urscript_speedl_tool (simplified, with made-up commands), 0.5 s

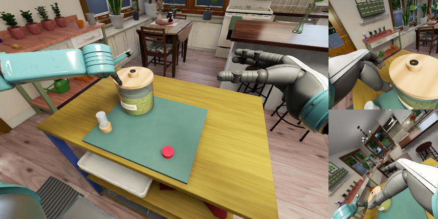R 133 124 264, -83 7 55, 55 3 84, 96, tips 15 -12 123, 21 106 124, 4 106 125. L -205 300 516, 15 87 47, 77 19 -61, 61, tips 15 -9 124, 21 -84 125, 4 -85 125. Camera 531, 0 67 74, 100 0 0

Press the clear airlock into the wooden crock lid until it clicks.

right: speedl(in_tool([0.000, 0.000, 0.000, 0.00, 0.00, 0.00]), a=5)
right: rq_move(0)
right: set_thumb([0.000, 0.000, 0.000])
right: set_index([0.000, 0.000, 0.000])
right: set_middle([0.000, 0.000, 0.000])
left: speedl(in_tool([-0.191, 0.026, 0.025, 0.39, -0.21, -0.26]), a=5)
left: rq_move(93)
left: set_thumb([0.000, 0.000, 0.000])
left: set_index([0.000, 0.000, 0.000])
left: set_middle([0.000, 0.000, 0.000])
